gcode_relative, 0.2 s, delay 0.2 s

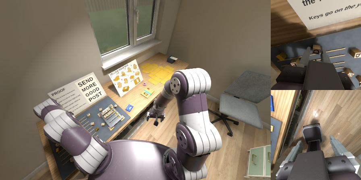R 330 -116 179, 0 0 -100, 0 -100 0, 94. L 312 612 43, -1 -1 -100, 44 -90 1, 38. Base. Camera 21 9 854, 67 5 -74, 8 -100 0

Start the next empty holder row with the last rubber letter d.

T2 G91 G1 X0.0 Y0.3 Z2.4 A0.0 B0.0 C0.0 S11.9
